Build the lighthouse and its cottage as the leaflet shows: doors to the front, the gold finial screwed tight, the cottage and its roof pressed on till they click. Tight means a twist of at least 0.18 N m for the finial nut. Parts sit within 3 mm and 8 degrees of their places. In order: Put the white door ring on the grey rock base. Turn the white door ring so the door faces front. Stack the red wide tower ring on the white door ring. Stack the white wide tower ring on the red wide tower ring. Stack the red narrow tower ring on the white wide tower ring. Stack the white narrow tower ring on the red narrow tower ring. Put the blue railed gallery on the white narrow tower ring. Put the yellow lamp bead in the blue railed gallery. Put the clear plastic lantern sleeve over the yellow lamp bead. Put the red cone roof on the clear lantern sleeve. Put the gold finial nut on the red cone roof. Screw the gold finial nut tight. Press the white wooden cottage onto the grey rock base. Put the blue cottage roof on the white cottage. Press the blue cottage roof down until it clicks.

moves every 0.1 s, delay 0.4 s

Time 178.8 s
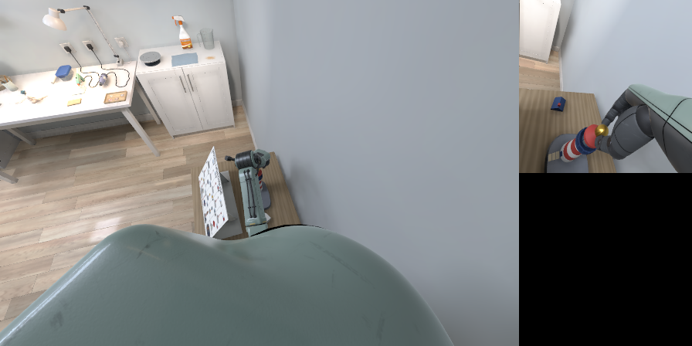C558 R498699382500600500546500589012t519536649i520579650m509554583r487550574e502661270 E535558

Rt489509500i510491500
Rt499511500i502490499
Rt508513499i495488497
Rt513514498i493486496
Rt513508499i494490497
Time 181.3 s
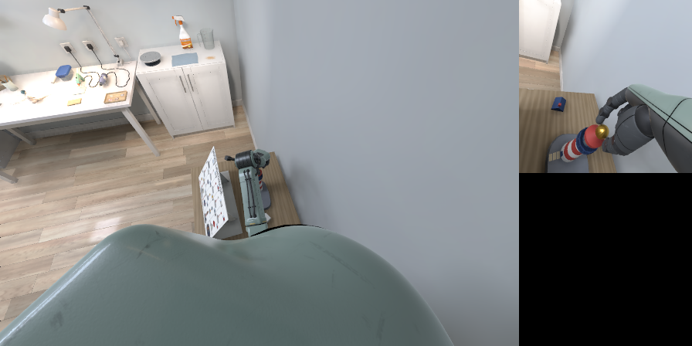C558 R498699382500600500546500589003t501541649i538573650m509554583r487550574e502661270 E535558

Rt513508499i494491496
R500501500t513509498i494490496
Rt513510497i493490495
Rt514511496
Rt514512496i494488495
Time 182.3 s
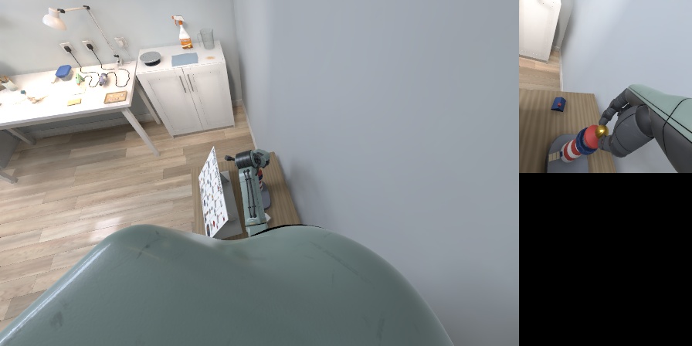C558 R498699382500600500546500589008t515538649i524576650m509554583r487550574e502661270 E535558

Rt498497500i503503500
Rt491500500i508500500
Rt486505500i514495500
Rt485509500i514492500
Rt491509500i509491500
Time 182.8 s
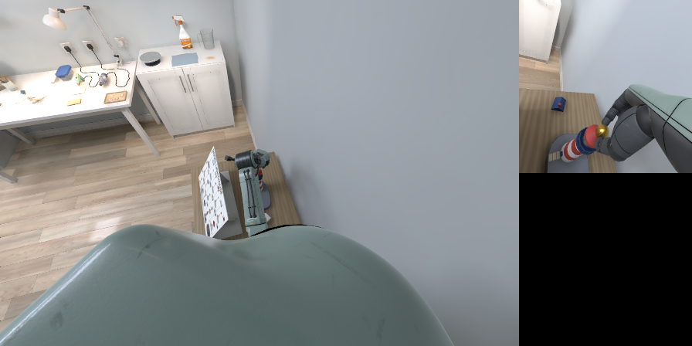C558 R498699382500600500546500589014t518534649i521581650m509554583r487550574e502661270 E535558

Rt501511499i501490498
Rt509513499i494487497
Rt512514498i492486495
Rt513508500i494490497
Rt513508499i495491496
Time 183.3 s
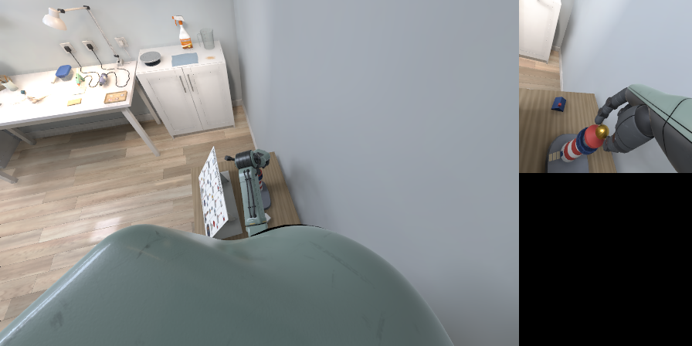C558 R498699382500600500546500589000t502543649i538571650m509554583r487550574e502661270 E535558

Rt514508498i495491496
Rt514509497i494490495
Rt514510496i493489495
Rt514512496i493489495
Ri494488495
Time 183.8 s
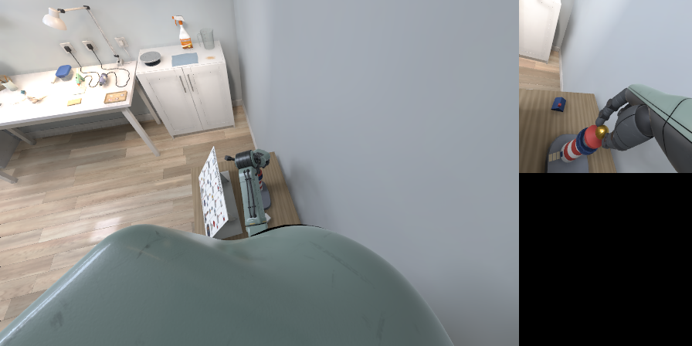C558 R498699382500600500546500589001t507543649i533571650m509554583r487550574e502661270 E535558

Rt512515495i495487495
Ri497486496
Rt503498499i497502500
Rt501496499i500505500
Rt498496500i501504500
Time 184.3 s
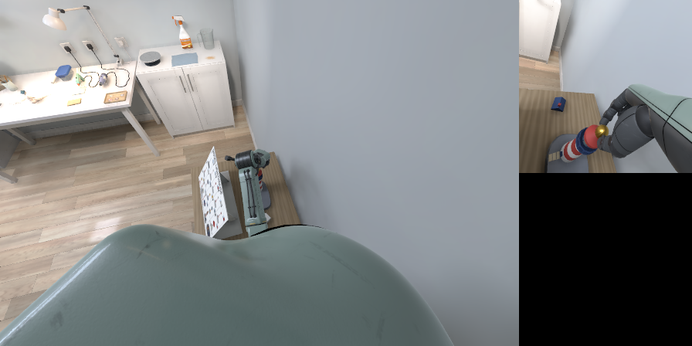C558 R498699382500600500546500589008t516538649i523576650m509554583r487550574e502661270 E535558

Rt493498500i506502500
Rt487503500i512497500
Rt485508500i515493500
Rt488510500i511491500
Rt497510500i504491499
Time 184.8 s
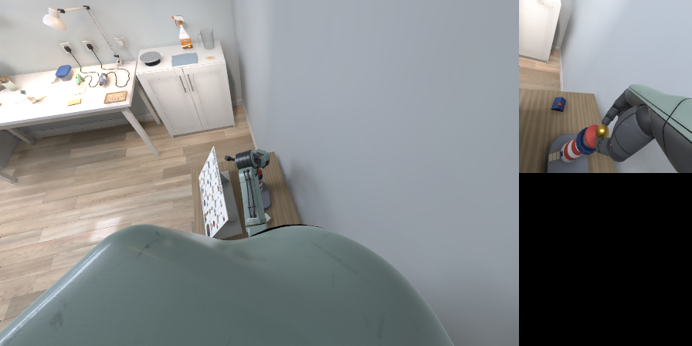C558 R498699382500600500546500589015t517533649i522580650m509554583r487550574e502661270 E535558

Rt506512499i496488497
Rt512514498i493486496
Rt513508499i494490497
hold
Rt513508499i494491496
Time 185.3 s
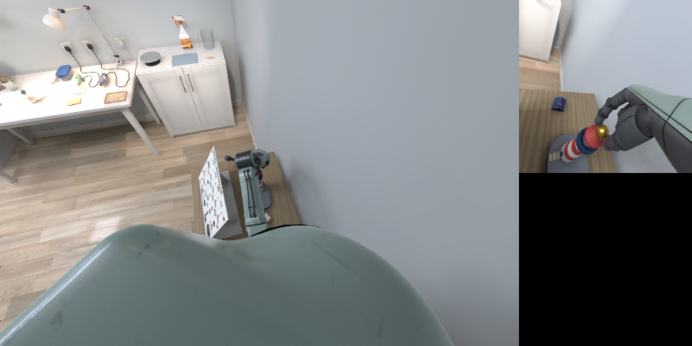C558 R498699382500600500546500589000t503545649i536570649m509554583r487550574e502661270 E535558

Rt513509498i494490496
Rt513510496i493490495
Rt514512496i494489495
Rt514513495i494488495
Ri495487495
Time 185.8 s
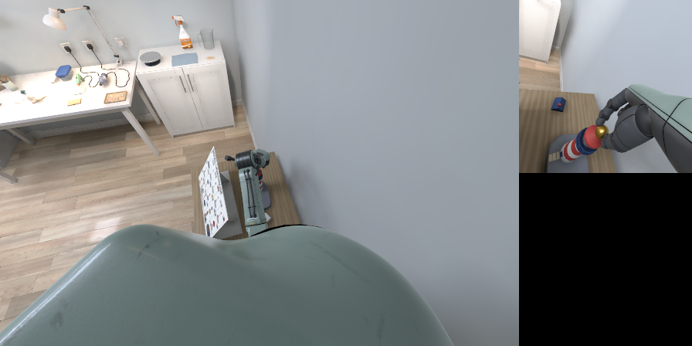C558 R497699382500600500546500589002t508542649i532572650m509554583r487550574e502661270 E535558

Rt511515495
Rt504500500i497501500
Rt501497499i499504500
Rt500496499i500505500
Rt497497500i504503500
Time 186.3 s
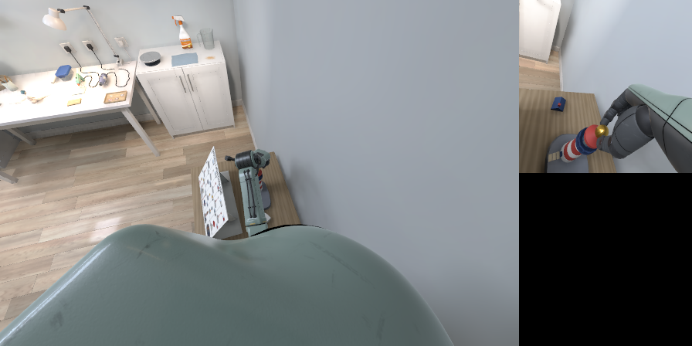C558 R498700382500600500546500589009t517537649i522576650m509554583r487550574e502661270 E535558

R500500500t490501500i509499500
Rt485506500i514494500
Rt485509500i513491500
Rt493510500i508491500
Rt503511499i499490498
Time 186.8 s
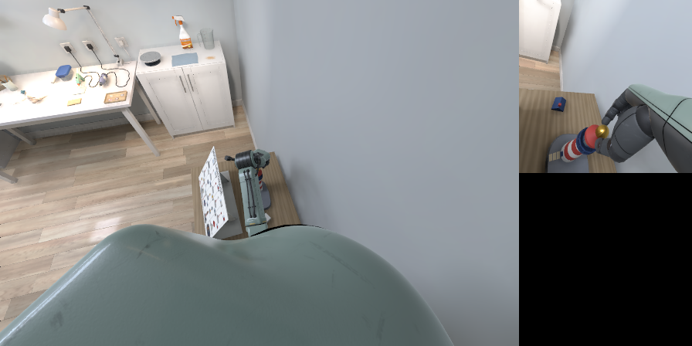C558 R497699382500600500546500589015t515533649i525580650m509554583r487550574e502661270 E535558

Rt511514498i494487496
Rt512513498i493486495
Rt513508500i494490497
Rt513507499
Rt514508498i494491496
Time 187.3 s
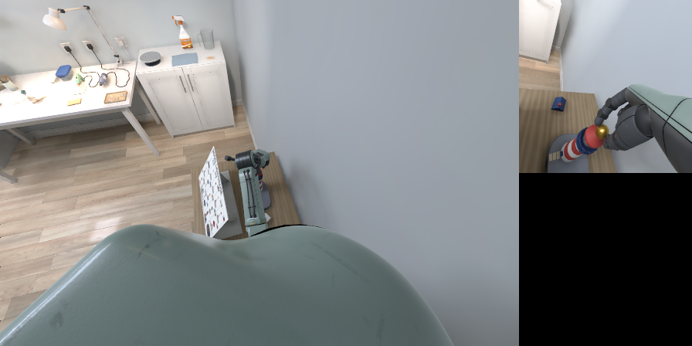C558 R498700382500600500546500589000t504545648i536570649m509554583r487550574e502661270 E535558

Rt514509497i493490495
Rt514510497i493489495
Rt514512496i493488495
Rt513514495i495487495
Rt511515495i496486495
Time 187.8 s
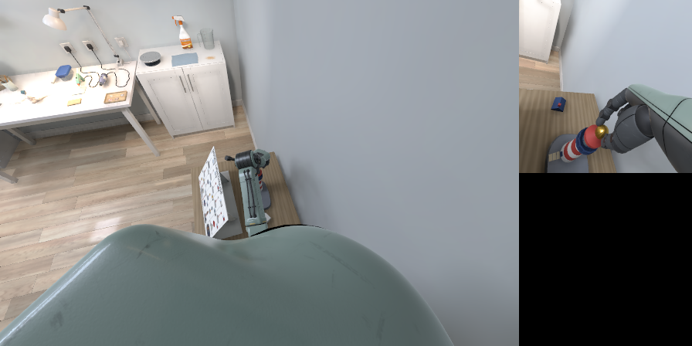C558 R498699382500600500546500589003t508541649i532572650m509554583r487550574e502661270 E535558

Rt509516495i498486496
Rt502498500i498502500
Rt500495500i499505500
Rt498496499i502504499
Rt492499500i507501500
